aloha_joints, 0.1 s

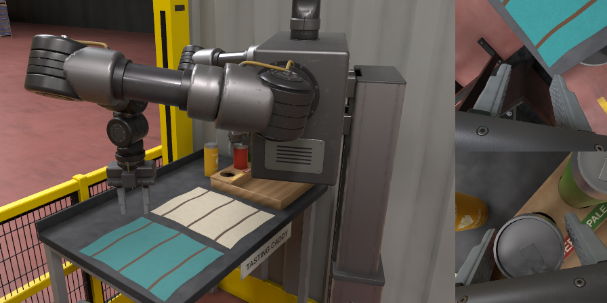R joints 86 15 127 116 47 -41 28, 315 -605 916, 21 -36 -91, -86 -51 0, 72. L joints 101 15 -115 118 -66 0 115, 430 121 1026, 0 0 -100, -97 -26 0, 45. Torso joints 862. Base. Camera -8 970 1537, 22 -91 -36, -97 -23 0
[1.771, 0.270, -2.006, 2.059, -1.148, 0.001, 2.012, 0.41, 1.496, 0.259, 2.215, 2.028, 0.818, -0.717, 0.488, 0.66, 0.862, 0.000, 0.000, 0.000]

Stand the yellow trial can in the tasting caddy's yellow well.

[1.771, 0.271, -2.006, 2.060, -1.148, 0.000, 2.012, 0.41, 1.531, 0.263, 2.191, 2.059, 0.846, -0.702, 0.445, 0.66, 0.862, 0.000, 0.000, 0.000]
